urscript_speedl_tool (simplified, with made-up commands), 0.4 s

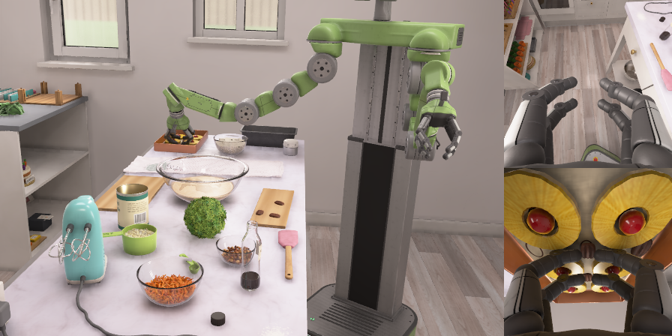R -291 594 2210, 4 91 42, -99 0 11, 14, tips 19 -15 131, 18 16 131, -18 12 129, -18 -12 129. L 505 363 1345, -14 71 -69, -98 0 20, 31, tips 18 24 147, 18 -23 147, -18 -24 147, -18 23 147. Base. Camera 1519, 1 30 95, 100 -3 0

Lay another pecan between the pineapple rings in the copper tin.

right: speedl(in_tool([-0.001, 0.001, -0.002, 0.00, 0.00, 0.00]), a=5)
right: rq_move(196)
right: set_thumb([0.000, -0.025, -0.002])
right: set_index([0.000, 0.026, 0.000])
right: set_middle([0.000, 0.026, 0.002])
right: set_ring([0.000, -0.028, 0.004])
left: speedl(in_tool([0.000, 0.000, 0.000, 0.00, 0.00, 0.00]), a=5)
left: rq_move(193)
left: set_thumb([0.000, 0.000, 0.000])
left: set_index([0.000, 0.000, 0.000])
left: set_middle([0.000, 0.000, 0.000])
left: set_ring([0.000, 0.000, 0.000])
set_base([0.000, 0.000, 0.000])
